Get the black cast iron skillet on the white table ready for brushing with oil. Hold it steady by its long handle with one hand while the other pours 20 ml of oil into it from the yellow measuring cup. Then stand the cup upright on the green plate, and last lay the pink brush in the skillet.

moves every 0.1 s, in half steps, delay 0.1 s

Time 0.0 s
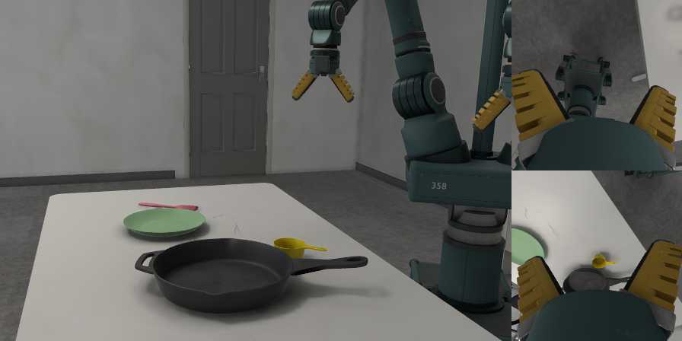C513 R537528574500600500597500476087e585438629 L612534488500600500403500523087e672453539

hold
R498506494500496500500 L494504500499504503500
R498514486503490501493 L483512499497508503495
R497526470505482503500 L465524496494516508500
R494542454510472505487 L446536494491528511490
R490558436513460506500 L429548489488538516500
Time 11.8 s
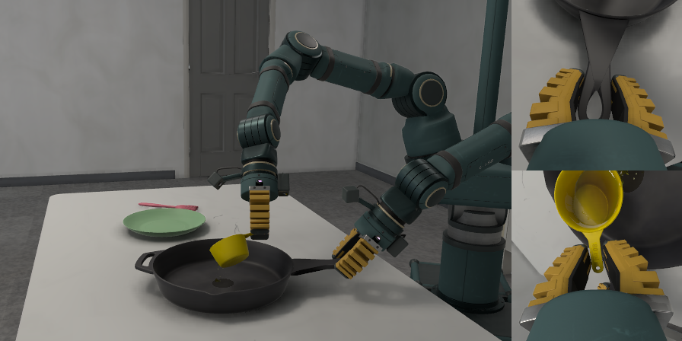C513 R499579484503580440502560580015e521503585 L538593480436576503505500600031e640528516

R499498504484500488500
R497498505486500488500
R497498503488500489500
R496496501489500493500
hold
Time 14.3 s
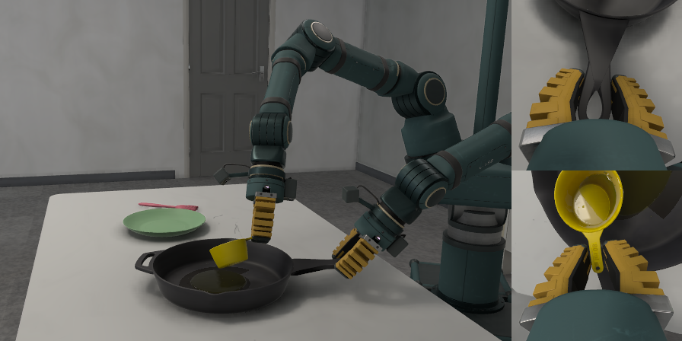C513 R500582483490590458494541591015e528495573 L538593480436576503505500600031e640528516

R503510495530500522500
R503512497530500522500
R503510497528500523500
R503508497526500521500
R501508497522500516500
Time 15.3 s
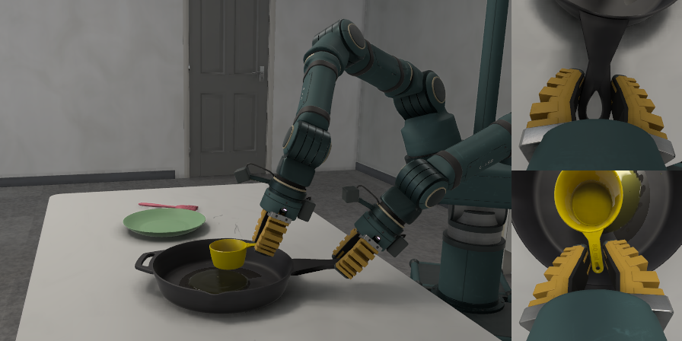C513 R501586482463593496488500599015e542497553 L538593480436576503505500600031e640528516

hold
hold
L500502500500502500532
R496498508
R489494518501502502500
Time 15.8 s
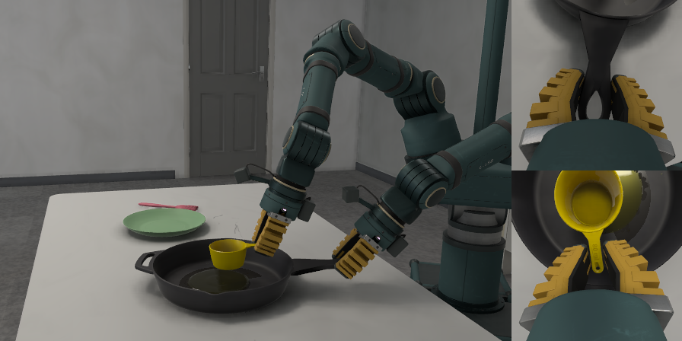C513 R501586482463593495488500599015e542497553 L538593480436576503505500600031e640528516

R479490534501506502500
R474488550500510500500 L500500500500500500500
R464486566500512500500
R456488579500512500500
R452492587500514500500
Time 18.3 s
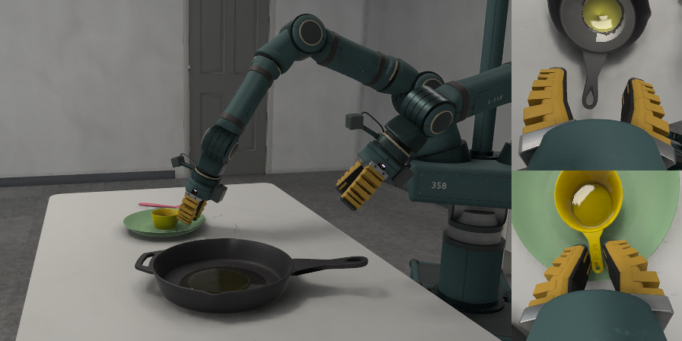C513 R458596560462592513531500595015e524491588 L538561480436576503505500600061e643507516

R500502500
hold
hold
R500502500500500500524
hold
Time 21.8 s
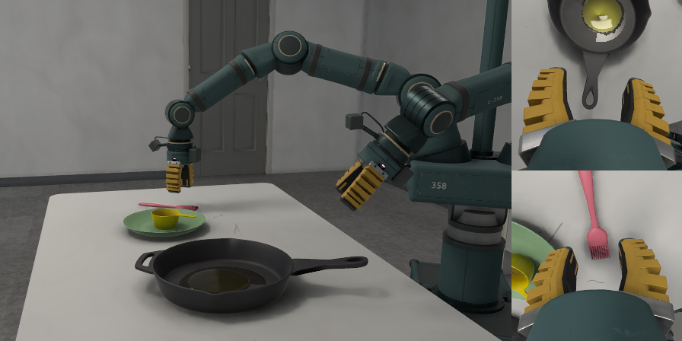C513 R446590605500600500532500595049e518500624 L538561480436576503505500600061e643507516

R499544498500498500500
R501552497
R500546500
R500534500
R500520500
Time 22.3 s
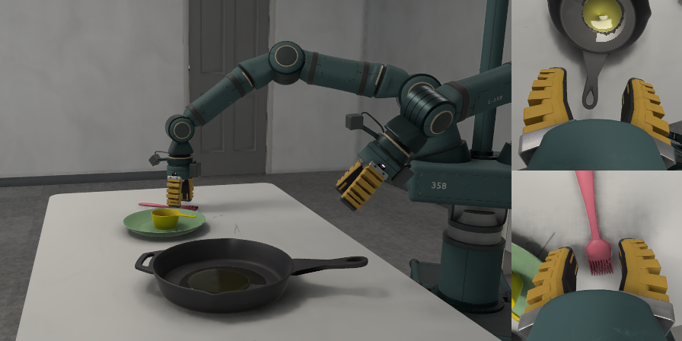C513 R446600605500600500531500595049e516507623 L537562480436576503505500600061e643507516

R500510500
hold
hold
R500500500500500500473
hold
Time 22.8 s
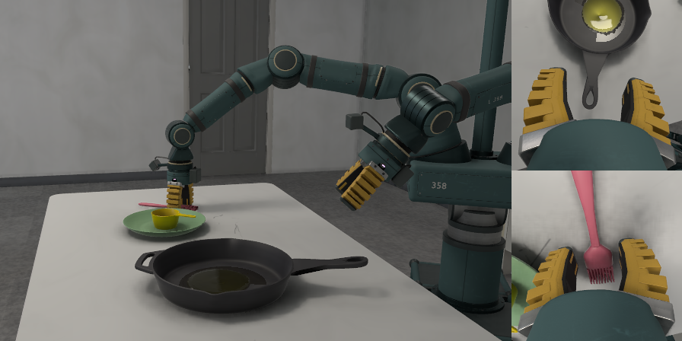C513 R446603605500600500531500595049e516509623 L538561480436576503505500600061e643507516

hold
hold
hold
hold
hold
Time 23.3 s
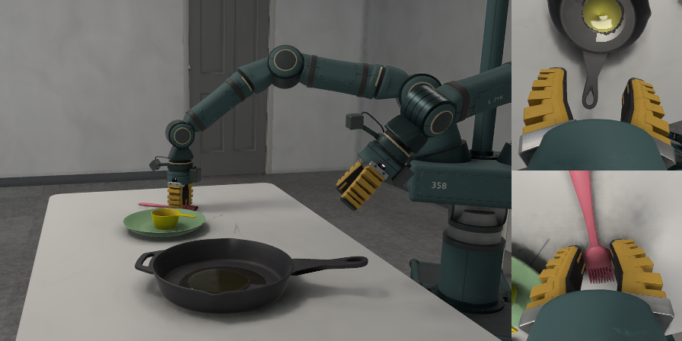C513 R447603605500600500531500595030e516509623 L538561480436576503505500600061e643507516

hold
R499482496
R499462496
R500450500e509468510
R503454501
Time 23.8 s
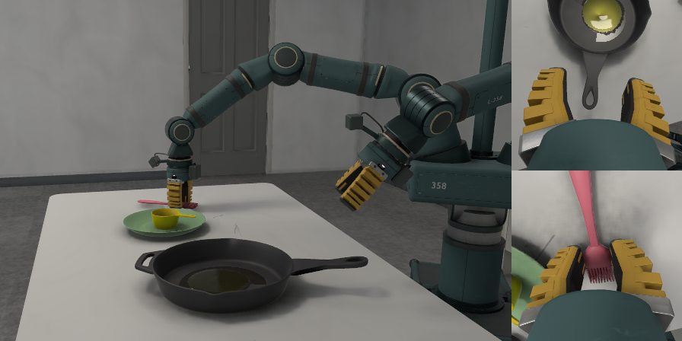C513 R446599605500600500531500595030e517507623 L537562480436576503505500600061e643507516

R501472502
R499490498
hold
hold
R503494491
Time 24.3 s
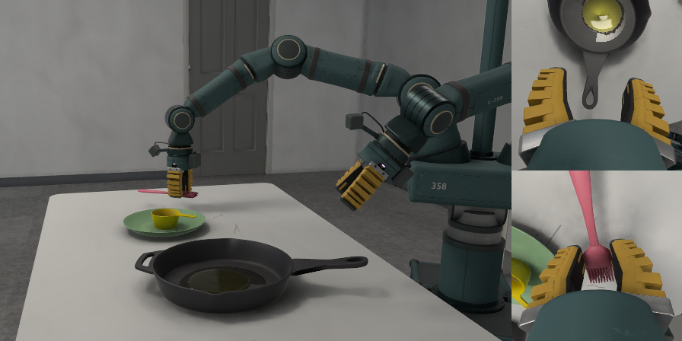C513 R446593605500600500531500595030e518503624 L537561480436576503505500600061e643507516

R510488478
R518480457500498500500
R524478438
R530476417500494500500
R538482402500490500500
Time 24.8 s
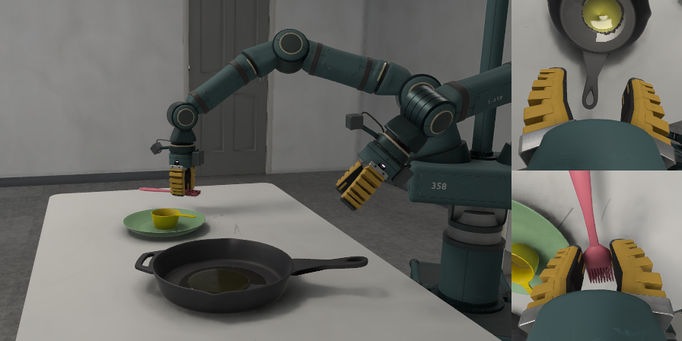C513 R450589597500600500530500595030e519498621 L538561480436576503505500600061e643507516

R541488397500488500500
R540494395500486500500
R542498394500484500500
R542500394500484500500
R541498397500486500500
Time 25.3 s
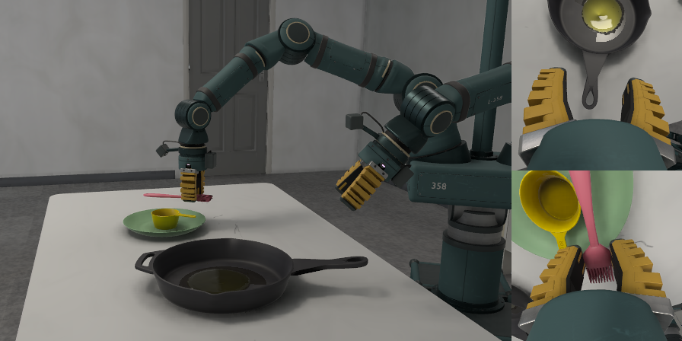C513 R460587570500600500519500598030e520493609 L537562480436576503505500600061e643507516

R542498394499486498500
R542498394500486500500
R540498395500486500500
R542498394500484500500
R542498394500484500500
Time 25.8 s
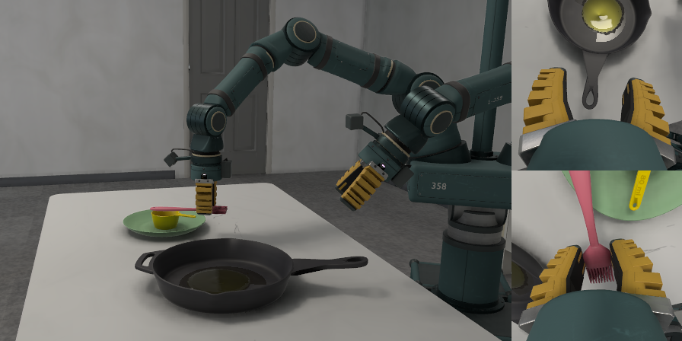C513 R471586542500600500506500600030e522494594 L538561480436576503505500600061e643507516

R541498397498486501500
R540498395498486501500e508530441
R538498395500486500500
R542500394500486500500
R542502394500486500500
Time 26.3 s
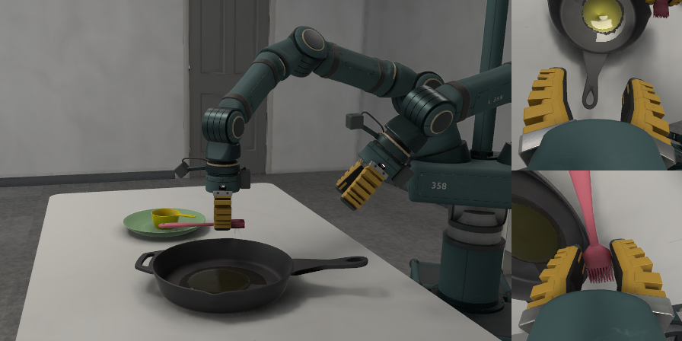C513 R481586514500600500492500600030e524500577 L538561480436576503505500600061e643507516

R539504399500486500500
R535516411500488500500
R529532426499490503500
R521548447
R512554467498498501500
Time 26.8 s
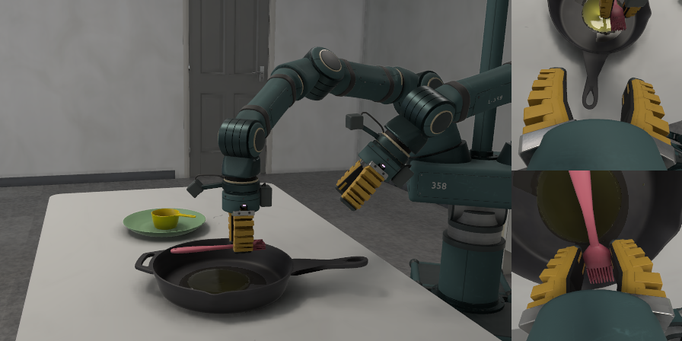C513 R491589490500600500481500598030e532513558 L538562480436576503505500600061e643507516

R505550484
R502542493
R500528500
R500514500
R498504501
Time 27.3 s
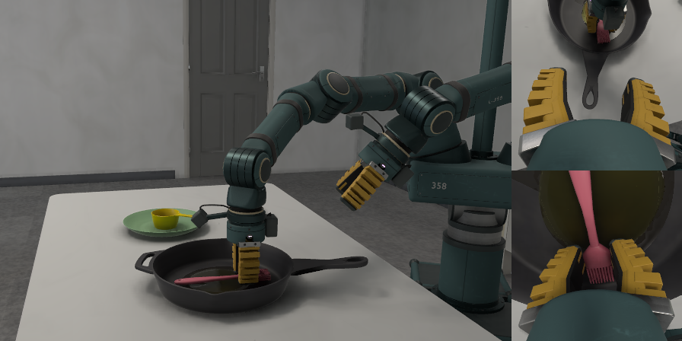C513 R493601485500600500480500598030e535524553 L538561480436576503505500600061e643507516

hold
hold
hold
R500500500502500499524
hold
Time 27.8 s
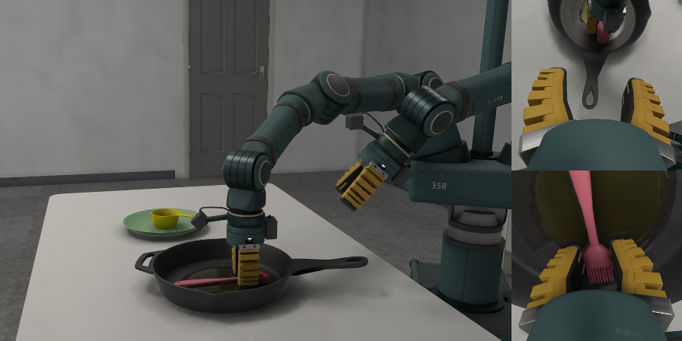C513 R493601485500600500480500598030e535524553 L538561480436576503505500600061e643507516

hold
hold
hold
hold
R500494500
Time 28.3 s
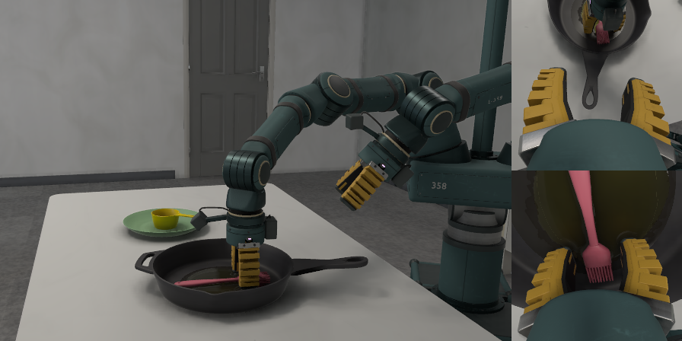C513 R493601485500600500480500598051e536525552 L538561480436576503505500600061e643507516

R500480500
R500460500500500500505
R500432500
R500408500500500500526
R500396500
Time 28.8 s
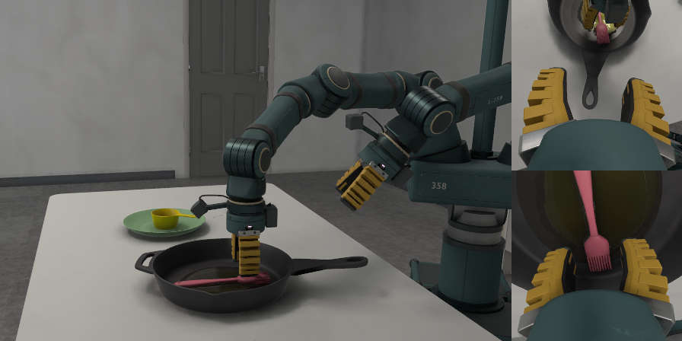C513 R493593485500600500480500598052e535519554 L537562480436576503505500600061e643507516

R502406499500500500516
R500432500
R500456500
R500482500
hold
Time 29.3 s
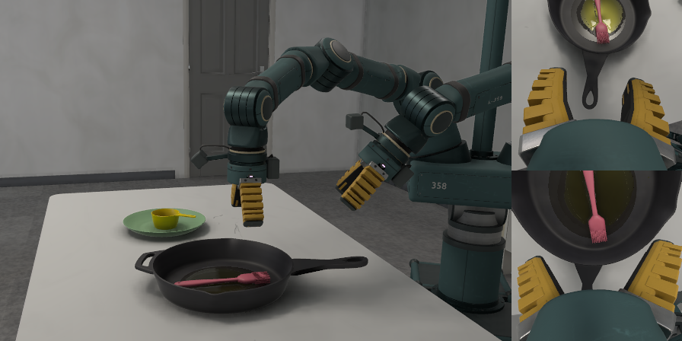C513 R493572485500600500480500598086e535506556 L538561480436576503505500600061e643507516

hold
hold
hold
hold
hold
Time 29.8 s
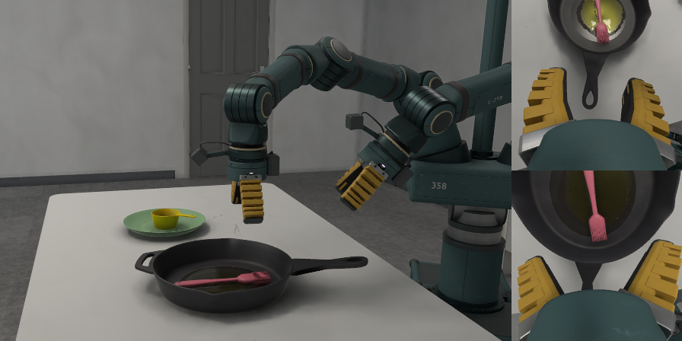C513 R493572485500600500480500598087e536506556 L538561480436576503505500600061e643507516

hold
hold
hold
hold
hold
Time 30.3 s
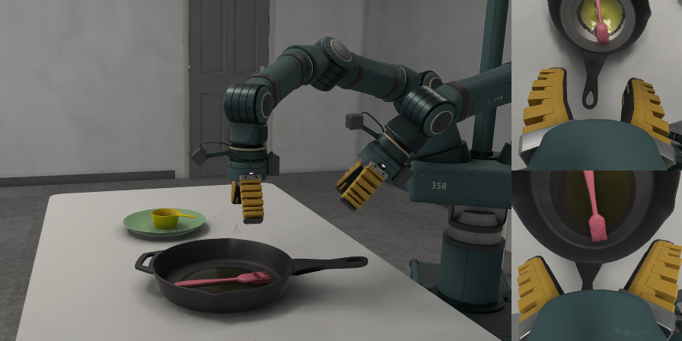C513 R493572485500600500480500598087e536506556 L538561480436576503505500600061e643507516

hold
hold
hold
hold
hold
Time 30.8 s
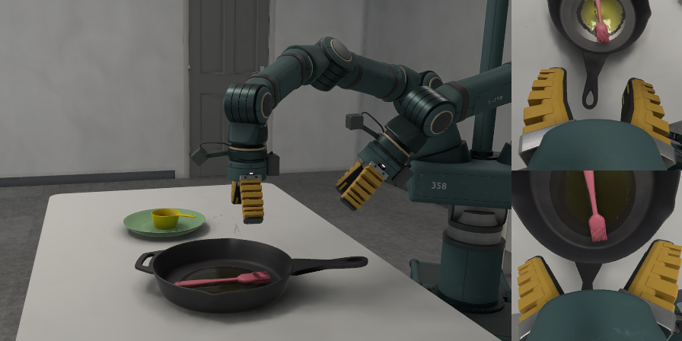C513 R493572485500600500480500598087e536506556 L538561480436576503505500600061e643507516

done
